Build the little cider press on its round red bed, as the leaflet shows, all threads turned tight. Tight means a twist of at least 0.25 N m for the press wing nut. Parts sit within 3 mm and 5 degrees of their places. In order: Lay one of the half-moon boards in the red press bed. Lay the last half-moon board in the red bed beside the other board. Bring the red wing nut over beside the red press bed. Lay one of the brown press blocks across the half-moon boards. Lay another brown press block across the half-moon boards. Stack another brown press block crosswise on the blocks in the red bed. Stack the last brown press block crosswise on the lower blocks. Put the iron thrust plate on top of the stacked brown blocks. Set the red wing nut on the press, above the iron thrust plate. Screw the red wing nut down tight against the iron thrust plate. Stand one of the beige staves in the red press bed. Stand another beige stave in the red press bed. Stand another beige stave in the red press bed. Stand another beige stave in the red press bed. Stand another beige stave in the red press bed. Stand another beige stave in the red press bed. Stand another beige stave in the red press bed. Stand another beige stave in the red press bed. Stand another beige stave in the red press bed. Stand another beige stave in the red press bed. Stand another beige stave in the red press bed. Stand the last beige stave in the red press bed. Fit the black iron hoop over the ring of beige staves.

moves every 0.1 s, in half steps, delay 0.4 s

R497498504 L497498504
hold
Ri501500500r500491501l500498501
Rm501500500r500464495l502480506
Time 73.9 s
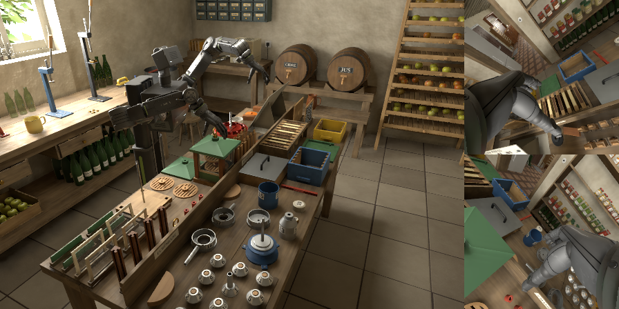C529 R482649568500600500597500477080t513490603i518589604m503590605r489590602l476588586e388622555 L536619668500600500403500523081t513510603i518411604m503410605r489410602l476412586e474584738

Ri502500500m502500500r502446473l505455497
Rr502456456l506448473
Rl504466460
hold
Rl500500487
Rr500500498l501500498
R498498501r500500498l500500498
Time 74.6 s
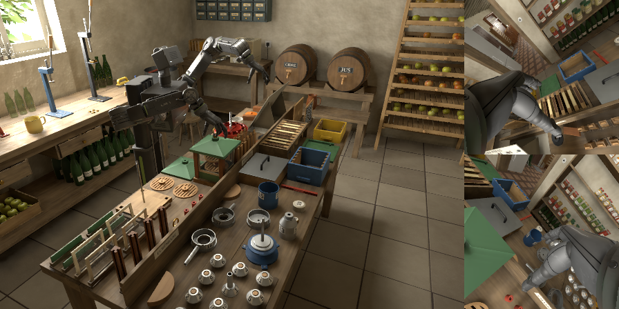C529 R482649568500600500597500477080t513490603i520589604m505590605r491537578l480544583e388622555 L536619668500600500403500523081t513510603i518411604m503410605r489410602l476412586e474584738

R496500497
R493502490502500499500r500500498e496506500
R490504482504500500500e492514498
R488506474507500501500e487516498
R486510469509498500500r500500499e486526496
R485514465512498500500e485534494
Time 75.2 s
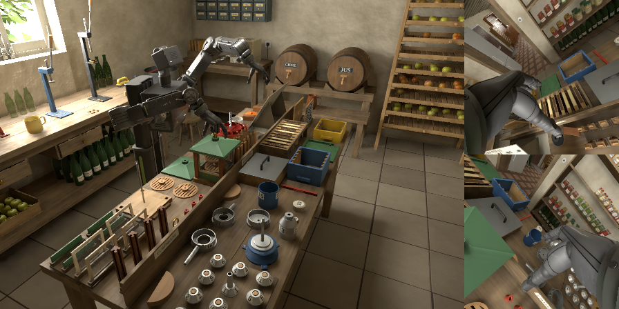C529 R482649568500600500597500477080t513489603i520589604m505590605r491533558l482532551e388622555 L536619668500600500403500523081t513510603i518411604m503410605r489410602l476412586e474584738

R487520464513494500500e489544492 L499500503
R490526465515492499500e493546492
R494530469517488498500e500552491
R503532476517482498500e508554489
R511534483517478498500e520554487
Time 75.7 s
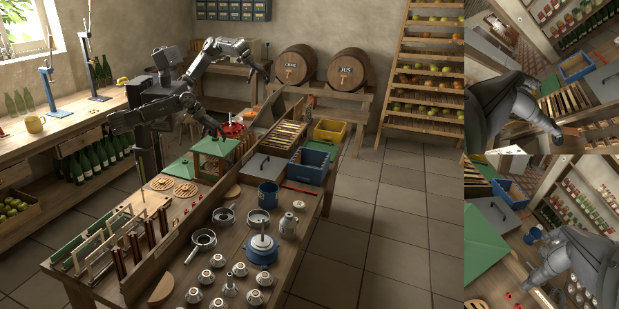C529 R480651562500600506597501478080t513489603i520589604m505590605r491533556l482532550e385626555 L536619668500600500403500523081t513510603i518411604m503410605r489410602l476412586e474584738

R520534491514474497500e531550486
R530532500511470496500e542544489
R536526508509466495500e549538489
R541520512504464495500e559534491
R544512515502464495500e557512492 Le502498499
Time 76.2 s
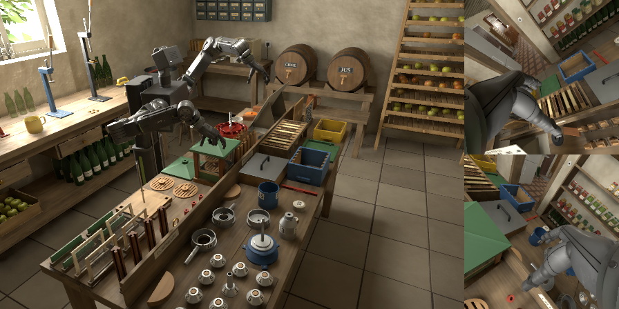C529 R480657557500598518599502488080t513489603i520589604m505590605r491533556l482532550e385636553 L536619668500600500403500523081t513510603i518411604m503410605r489410602l476412586e474584738

R544504515497464495500e556498494 Le502502499
R543494513493464495500e555482497 Le502504495
R541484509488466495500e553470501
R536478503484470495500e547464502
R529474498482474496500e539458504
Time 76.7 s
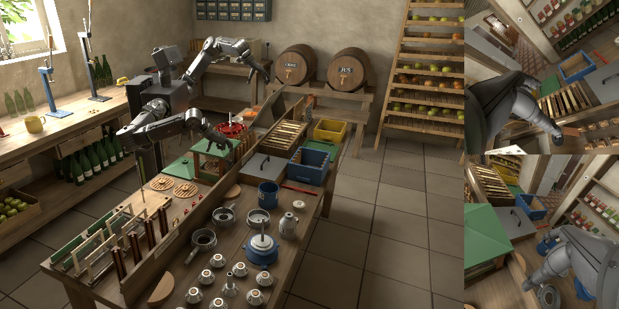C529 R487662558498597523599500510080t513489603i520589604m505590605r491533556l482532550e394643551 L536619668500600500403500523081t513510603i518411604m503410605r489410602l476412586e474583738

R519474494482478496500e530460504
R513472491485482497500e525464504
R509474488486486496500e516466505
R506476490487490498500e512470505
R504480491490494499500e509476504
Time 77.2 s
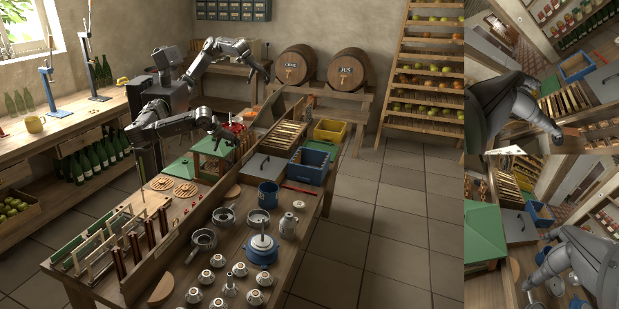C529 R495660558497599515595498531080t513489603i520589604m505590605r491533556l482532550e403638551 L536619668500600500403500523081t513510603i518411604m503410605r489410602l476412586e474584738

R502486495493496499500e506484503
hold
hold
hold
hold
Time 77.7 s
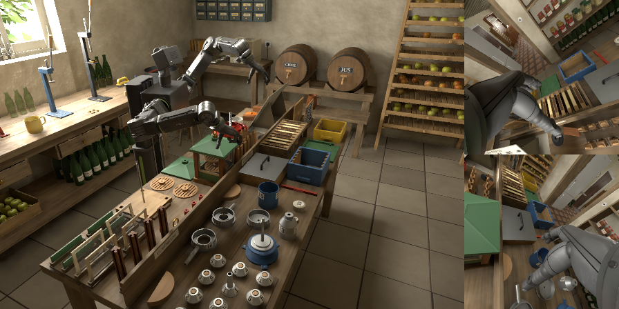C529 R497655556498600506592500539080t513489603i520589604m505590605r491533556l482532550e406632552 L536619668500600500403500523081t513510603i518411604m503410605r489410602l476412586e474584738

hold
hold
R497496504
R496496505
hold
R496496505
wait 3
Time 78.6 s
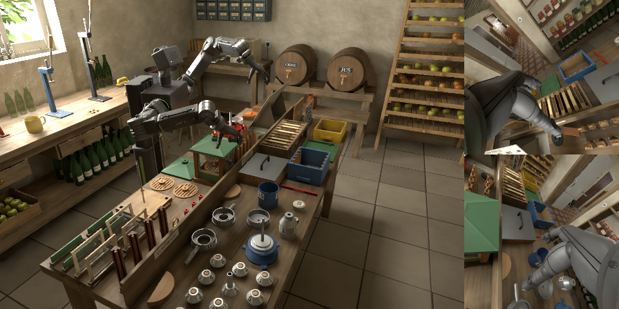C529 R497655555498600505592500540080t513489603i520589604m505590605r491533556l482532550e407631552 L536619668500600500403500523081t513510603i518411604m503410605r489410602l476412586e474584738

R503508505500498500500t500504501i500493501m500496500
R506520506500496500500t500510501i500487501m500490500
R514542508500494500500t500511501i500486501m500488500
R519562510503492501500t500513500i500489500m500488500
R526578513503488501500t500512500i500489500m500488500
R528586514503486501500t500512500i500490500m500488500
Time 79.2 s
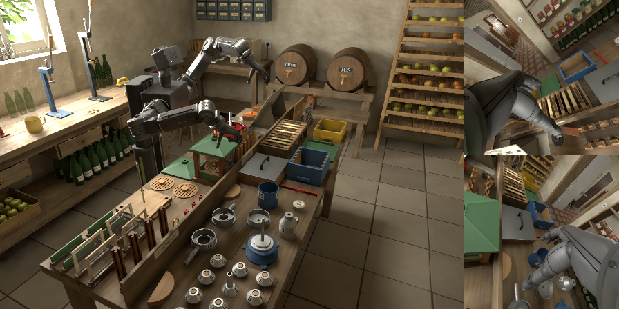C529 R497655556498600505592500540080t513491604i520585605m505588605r491533556l482532550e406631552 L536619668500600500403500523081t513510603i518411604m503410605r489410602l476412586e474584738

R528592514503486501500t500506500i500496500m500490500
R528592514503486501500t500505500i500496500m500495500e540510503
R528590514503488501500t500504500m500497500e541508505
R528584514503488501500t499500500i500499500m500499500
R522570511503490501500t501511499i500493499m500493499r500501498l501500499
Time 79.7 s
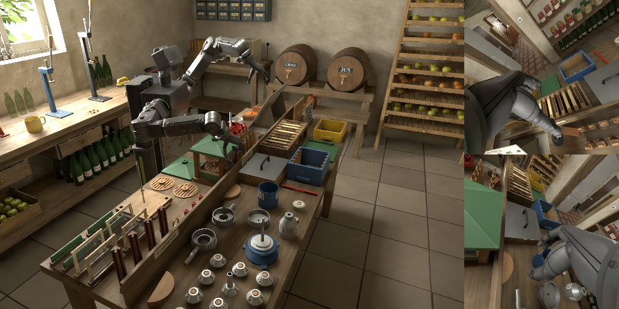C529 R501668557496600506589500546044t513510605i520566606m505568605r491533556l482532550e410633552 L536619668500600500403500523081t513510603i518411604m503410605r489410602l476412586e474584738

R516552509t500501500i500499500m500499500r500501499
R508532507t500501500
R503514505500498500500i500503500
Rl500500501
hold
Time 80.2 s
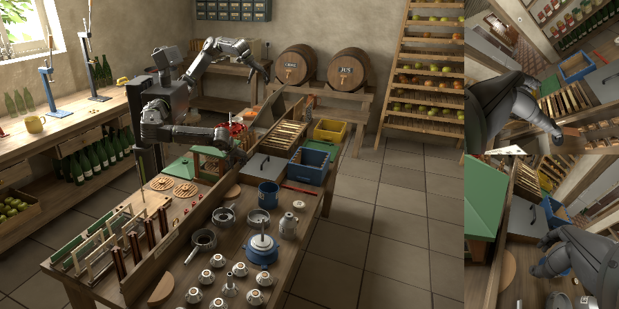C529 R507685560494599508585500553032t513517604i520561605m505561605r491534555l482532550e417635552 L536619668500600500403500523081t513510603i518411604m503410605r489410602l476412586e473584738

hold
R496508505
R492522507
R483544511
R479562516
R474578519
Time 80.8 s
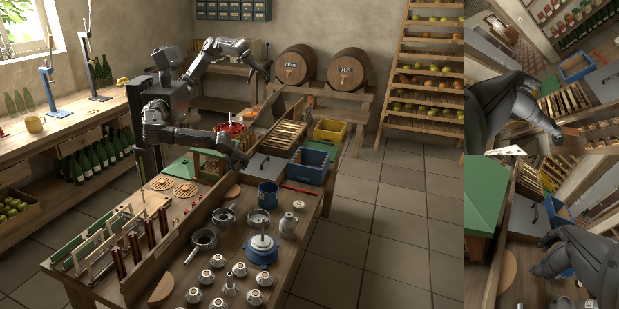C529 R507688560494599509584500555035t513515605i520563605m505563605r491534555l482533550e419636553 L536619668500600500403500523081t513510603i518411604m503410605r489410602l476412586e473584738

R476586518
R479586516
R484582513e508518502
R490576510
R494570506
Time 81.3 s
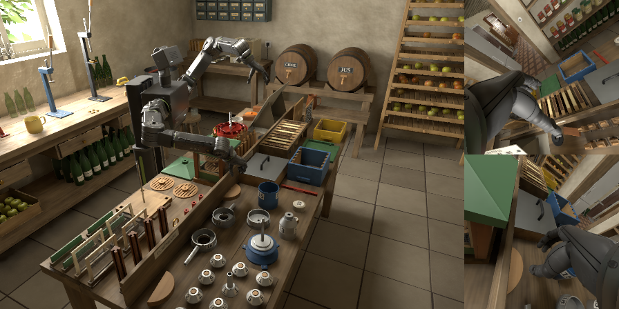C529 R505696562494599509584500555035t513515605i520563605m505563605r491534555l482533550e417639552 L536619668500600500403500523081t513510603i518411604m503410605r489410602l476412586e473584738

R497558504
R499546503
R499532503
R498522501
R496514502
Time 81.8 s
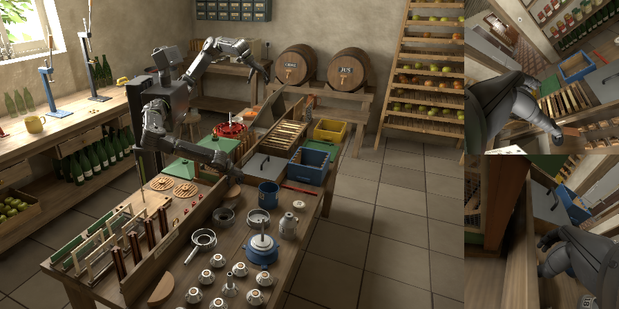C529 R502713564494599509584500555035t513515605i520563605m505563605r491534555l482533550e417643552 L536619668500600500403500523081t513510603i518411604m503410605r489410602l476412586e473584738

R497508504
hold
R498504501
R498504501m500501501
hold
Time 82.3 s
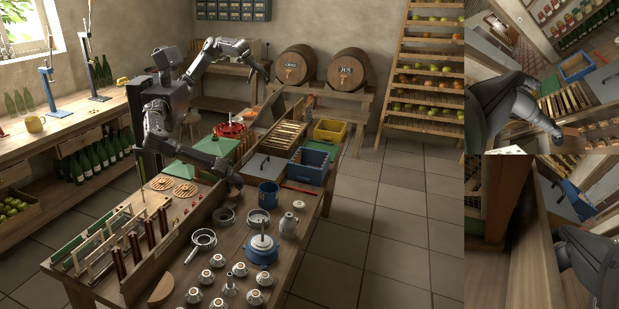C529 R502720564494599509584500555035t513515605i520563605m505563605r491534555l482533550e419646552 L536619668500600500403500523081t513510603i518411604m503410605r489410602l476412586e473584738

Rm500502501
hold
Rt500499500
R500504500498498501500
R504504498497494499500m500503501
R509502495494490497500m500503502
R514502492493484495500
R518502488492478493500
R520502487490472494500t499500500m500504502
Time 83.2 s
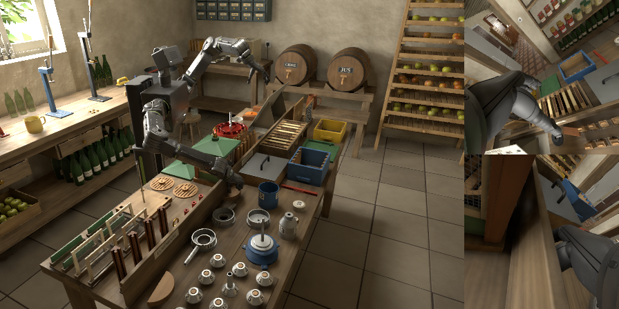C529 R502720564495600509584500555035t513515604i520563605m505563604r491534555l482533550e419646553 L536619668500600500403500523081t513510603i518411604m503410605r489410602l476412586e474584738

R520502487489468492500
R519502489491466491500
R519502489491464491500m500499499
R518502490493462492500t497500500m500498499
R515502490493462492500t497501500m500498499
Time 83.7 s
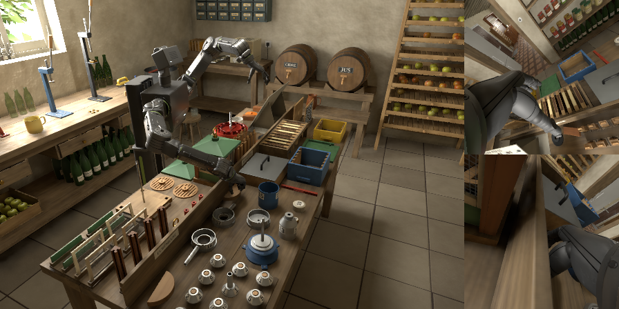C529 R505720562498600504577499563036t513515604i520563605m506563605r491534555l482533550e423647553 L536619668500600500403500523081t513510603i518411604m503410605r489410602l476412586e474584738

R513502491493462492500e543512516
R511502492495462491500e539506517
R509498495495464491500e534504516
R506496499496472493500t501500500e526508513
R503496501497478495500
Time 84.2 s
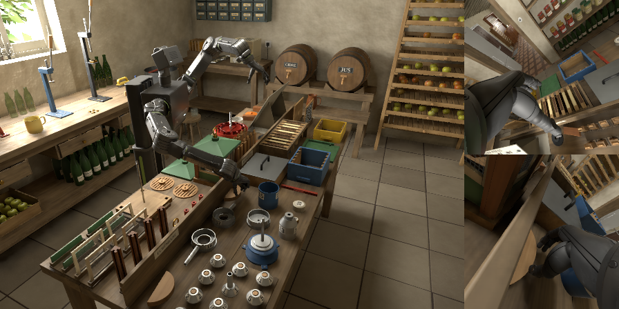C529 R509720559502600498560500580036t513515604i520563605m505564606r491534555l482533550e429650556 L536619668500600500403500523081t513510603i518411604m503410605r489410602l476412586e474584738

hold
hold
R500498500
hold
hold
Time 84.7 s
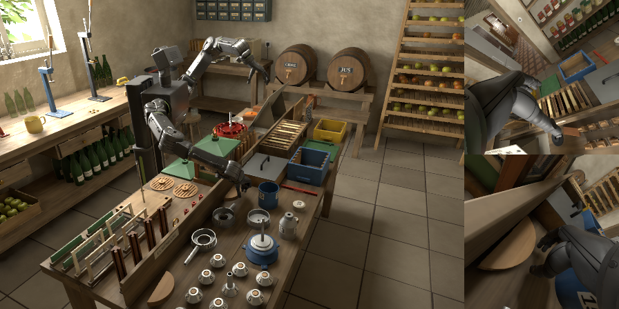C529 R511720558508600497542500591035t512515604i520563605m505564606r491534555l482533550e435651558 L536619668500600500403500523081t513510603i518411604m503410605r489410602l476412586e473584738

hold
R497492504t500497500i500503500m500502500
R496488505499500503500t500491500i500508500m500508500
R492480507501500506500t500486500i500514500m500513500
R485478510504500511500t500483500i500517500m500517500
R477478517509502520500t500482499i500517500m500518500
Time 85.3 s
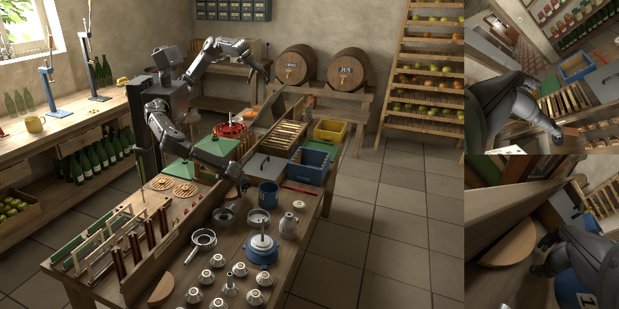C529 R512720557508600497539500592035t512515604i520563605m505564606r491534555l482533550e435652558 L536619668500600500403500523081t513510603i518411604m503410605r489410602l476412586e473584738

R471482522513502527500t500487499i500512499m500513500
R466486525513504532500
R466490525514502534500m500503499
R471492522513502527500
R477494517509502520500
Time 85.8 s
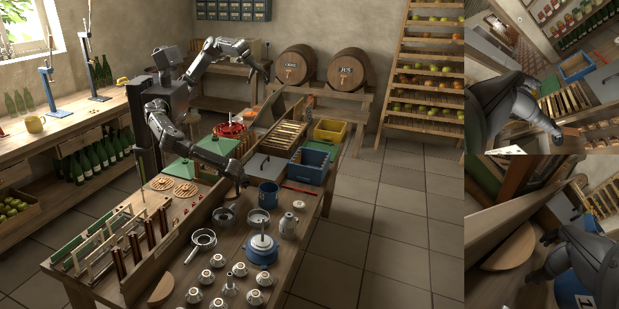C529 R510718559503600498539500592073t512497605i520583605m506582606r491534555l482533550e435650558 L536619668500600500403500523081t513510603i518411604m503410605r489410602l476412586e473584738

R485496510505502513500
hold
hold
R497498504
hold
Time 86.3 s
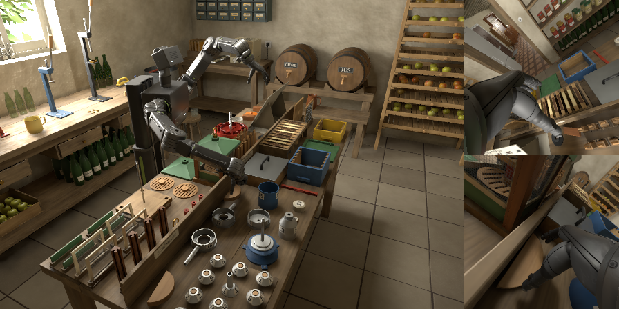C529 R504716563484599507541500591080t512490603i520589604m506590605r491534555l482533550e437650559 L536619668500600500403500523081t513510603i518411604m503410605r489410602l476412586e473584738

hold
Rt500499499i500502499
Rt501494498i499507497m499504499r500499505l500500501
Rt499486493i499515491m499511494r499507525l501499511
Rt500482489i498522486m498516490r496538541l497517533
Rt498485488i498515488m498516488r498566532l493552533
Ri499511491m499511491r499565510l490571508
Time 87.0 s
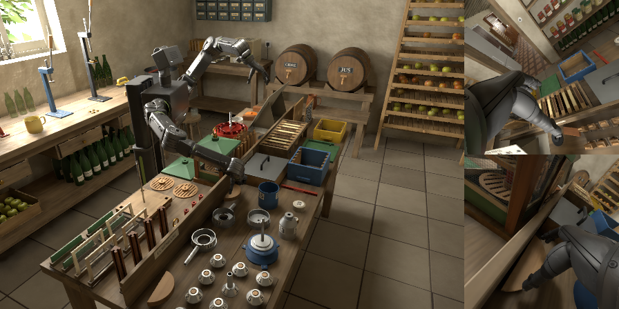C529 R503716563481598508541500591080t512490603i520589604m506590605r491534555l482533550e437650559 L536619668500600500403500523081t513510603i518411604m503410605r489410602l476412586e473584738

Ri500505494r501541494l494558487
Rt502498498i500501498r501516493
Rt502499499m500501499r500510495l501508492
Rt502500500i500498501r500506496
Rt501504504i501494505m500497502r500496502l501499501
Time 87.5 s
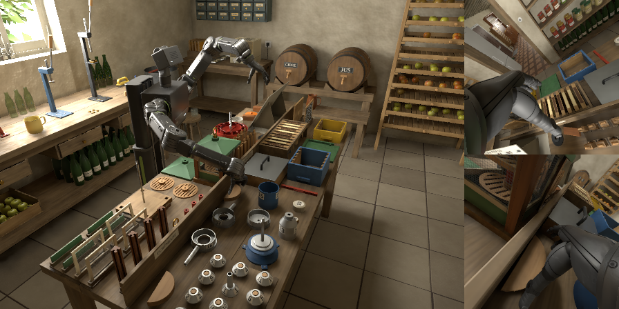C529 R503716563481598508541500591080t511470591i517609592m503608593r489590597l476577588e437650559 L536619668500600500403500523081t513510603i518411604m503410605r489410602l476412586e473584738

Rt501511509i502488510m501491508r499462508l501485512
Rt500516512i502484512m502484512r501431490l505450515
Rt501516510i501484510m502482512r502435470l507432492
Rt501511506r500461463l506446468
Rt499506502r500488476
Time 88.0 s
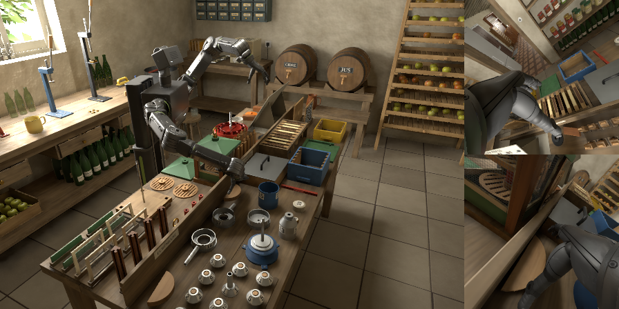C529 R503716563481598508541500591080t513470590i518609591m503610591r490609589l474605571e437650559 L536619668500600500403500523081t513510603i518411604m503410605r489410602l476412586e473584738

Rt499503501r501498489l501496483
Rl500501496
R496498500502502499500t499505501i500495501m500494500r501500496l501500497
R494498497506508499500t500510501i500489501m500489500
R489498488513516500500i501494501m500489500e492502498
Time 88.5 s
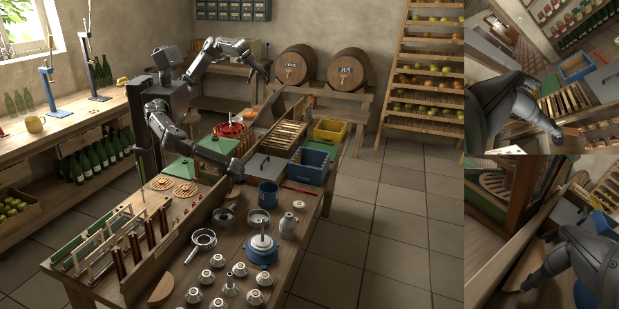C529 R503716563481598508541500591080t514488603i519590604m505590605r491534561l482533556e437650559 L536619668500600500403500523081t513510603i518411604m503410605r489410602l476412586e473584738

R483498477521528500500t500507501i501495500m500495500
R476498468527536499500t500506501i500498500m500498500
R471500463530544497500t500521500i499489500m500491499r500501498l500500498
R471502463531544494500t500501500i499500500m500499500r499500500l499500500
R474504469527540495500t500513499i500494500m500493499r500500499l500500499e456532485
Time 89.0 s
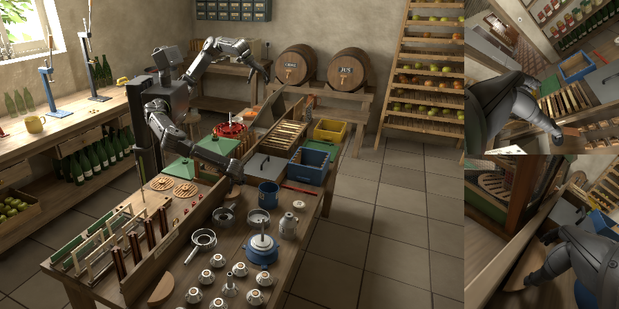C529 R502716563482598511544498590070t513498604i520580606m505580605r492534555l482533550e436650559 L536619668500600500403500523081t513510603i518411604m503410605r489410602l476412586e473584738

R479510477520530496500t500490499i501504499m500504500r500500501l500500501e464532492
R483514489512518498500r500500501e477528496
R487518498508510498500i500504500e487524500
R490520503e495518503
R493518504e496520505
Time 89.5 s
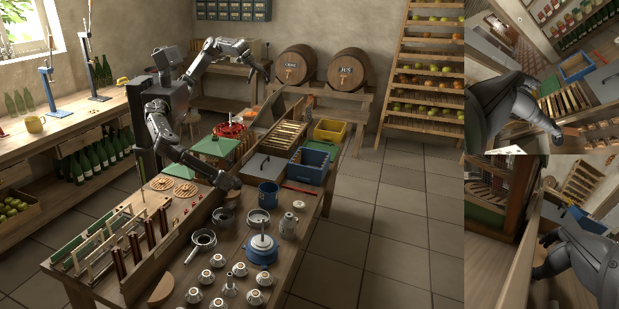C529 R498716557489594533565481573053t513509605i519576606m505575605r492534554l482533549e429654556 L536619668500600500403500523081t513510603i518411604m503410605r489410602l476412586e473584738

R496514505
R496510505
hold
hold
hold
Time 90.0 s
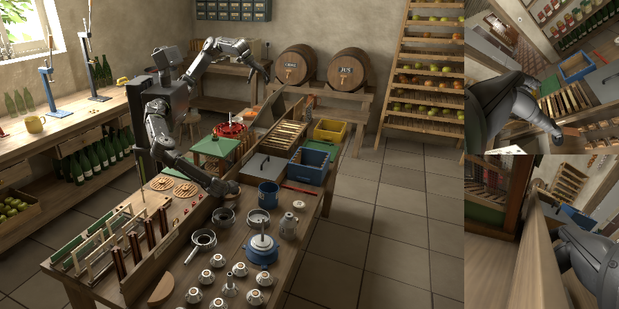C529 R496719555494591540571476566063t513502604i520578606m505577605r492534555l482533550e425658555 L536619668500600500403500523081t513510603i518411604m503410605r489410602l476412586e473584738

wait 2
R497498504
R498498505
R499498507
R502498508
R502498508
R505498509
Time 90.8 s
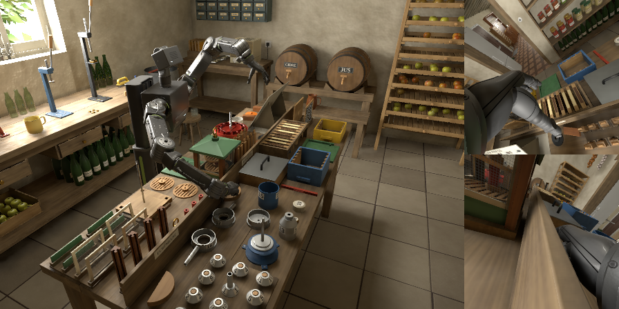C529 R495721556494591540571476566063t513501604i520578606m505578605r492534555l482533550e425659555 L536619668500600500403500523081t513510603i518411604m503410605r489410602l476412586e473584738

R507498508
R509498509
R508498507
R508496507
R508496507
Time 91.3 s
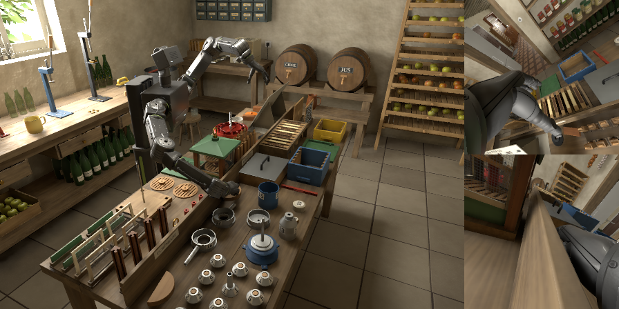C529 R496721557494591540571476566064t513501604i520578606m505578605r492534555l482533550e425659555 L536619668500600500403500523081t513510603i518411604m503410605r489410602l476412586e473584738

R508496507
R508498507
R506498506
R506498506
hold
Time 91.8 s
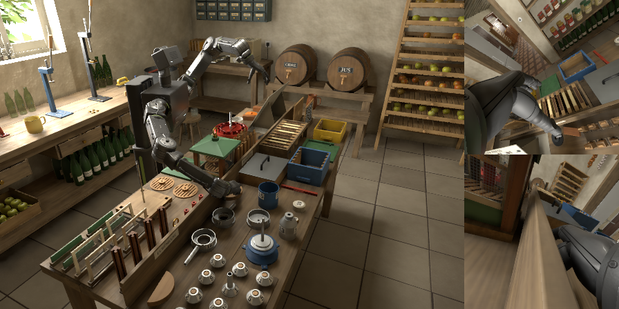C529 R498721558494591540571476566064t513501604i520578606m505578605r492534555l482533550e426660556 L536619668500600500403500523081t513510603i518411604m503410605r489410602l476412586e473584738

hold
hold
hold
R495498503
R493498504
